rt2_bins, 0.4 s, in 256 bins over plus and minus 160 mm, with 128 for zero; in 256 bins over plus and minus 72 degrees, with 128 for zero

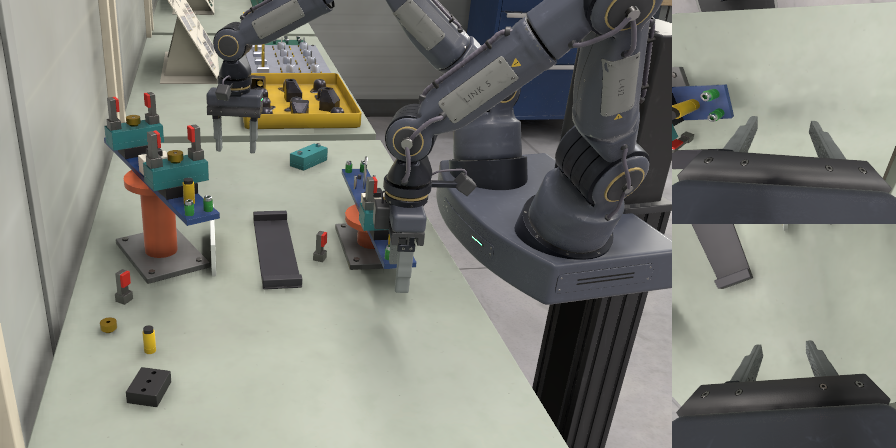R 552 -360 971, 0 0 -100, 95 -32 0, 62. L 392 210 972, 0 0 -100, 25 97 0, 74. Base. Camera 777 1101 1536, -27 -85 -45, -96 28 4

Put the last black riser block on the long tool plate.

0 128 128 128 128 128 128 112 128 128 128 128 128 128 83 142 174 106
